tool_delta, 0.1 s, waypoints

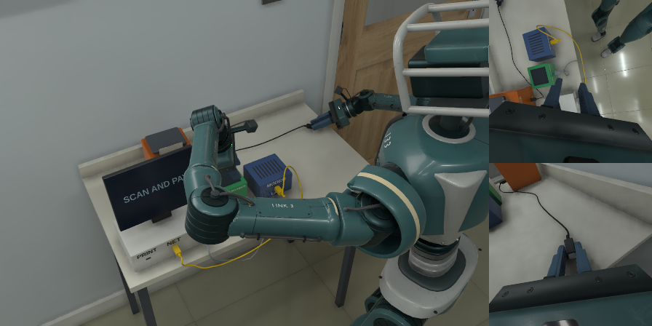R 238 1167 1453, -87 48 -4, -4 0 100, 19. L -38 895 939, 28 93 23, 5 23 -97, 32. Base. Camera 1182, -1 68 73, 100 2 0

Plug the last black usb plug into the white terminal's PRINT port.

R500501500500500500481 L500500500500499501500 B500500500
